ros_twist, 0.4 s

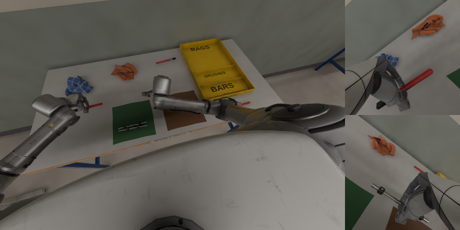R 554 -74 866, 1 0 -100, 99 -10 1, 0, tips 18 42 122, 19 62 123, 7 48 68, -11 46 60. L 593 357 861, 0 0 -100, -100 -1 0, 2, tips 18 -38 122, 19 -64 123, 7 -48 68, -11 -46 61. Base. Camera 114 -18 1462, 41 -14 -90, -31 -95 0

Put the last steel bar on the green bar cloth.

right_twist: {linear: {x: -0.097, y: 0.143, z: -0.003}, angular: {x: 0.00, y: 0.00, z: 0.00}}
right_gripper: {position: 0.000}
right_thumb: {thumb_x: 0.000, thumb_y: 0.000, thumb_z: 0.000}
right_index: {index_x: 0.000, index_y: 0.000, index_z: 0.000}
right_middle: {middle_x: 0.000, middle_y: 0.000, middle_z: 0.000}
right_ring: {ring_x: 0.000, ring_y: 0.000, ring_z: 0.000}
left_twist: {linear: {x: 0.000, y: 0.000, z: 0.000}, angular: {x: 0.00, y: 0.00, z: 0.00}}
left_gripper: {position: 0.000}
left_thumb: {thumb_x: 0.000, thumb_y: 0.000, thumb_z: 0.000}
left_index: {index_x: 0.000, index_y: 0.000, index_z: 0.000}
left_middle: {middle_x: 0.000, middle_y: 0.000, middle_z: 0.000}
left_ring: {ring_x: 0.000, ring_y: 0.000, ring_z: 0.000}
cmd_vel: {linear: {x: 0.000, y: 0.000}, angular: {z: 0.000}}
